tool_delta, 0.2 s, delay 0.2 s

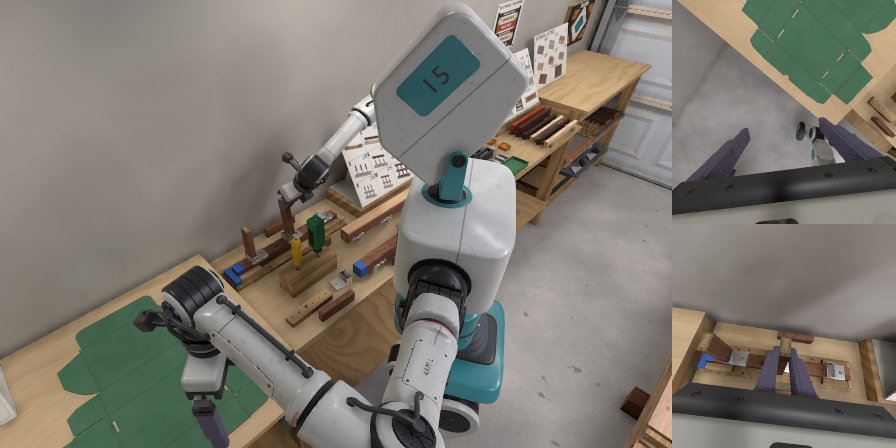R -168 816 1070, -41 80 43, 73 0 69, 18. L -184 662 340, 0 100 0, -2 0 100, 128. Base. Camera 1020, 0 64 77, 100 1 0

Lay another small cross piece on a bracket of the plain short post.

R499500502500500500482 L500500500 B500500500
